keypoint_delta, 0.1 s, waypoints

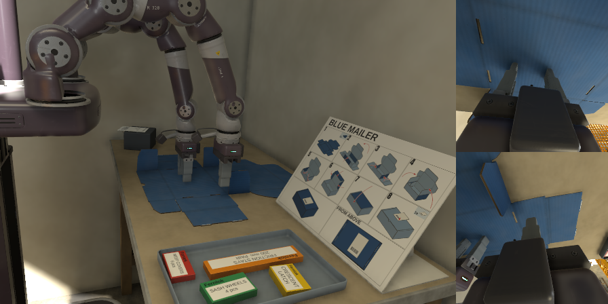R 18 370 928, 0 100 1, 37 1 -93, 0. L -115 420 1093, 0 100 0, 37 0 -93, 58. Base. Camera 1235, 2 29 96, 100 -8 0

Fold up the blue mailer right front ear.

R475502481500501497500500497 L500508500501500496498500504 B501500500
